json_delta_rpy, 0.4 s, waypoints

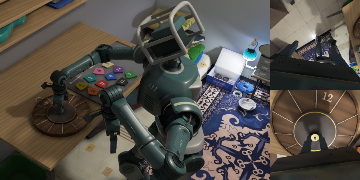R 494 -271 52, 0 0 -100, -29 -96 0, 26. L 329 259 387, 0 0 -100, 0 -100 0, 110. Base. Camera 495 1154 1412, -20 -73 -65, -98 21 6

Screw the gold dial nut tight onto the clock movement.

{"right": {"position": {"x": -0.9, "y": 0.4, "z": -1.9}, "rotation": {"roll": 0.4, "pitch": 0.2, "yaw": -17.9}, "grip": 0.00}, "left": {"position": {"x": 0.1, "y": -0.1, "z": 0.0}}}
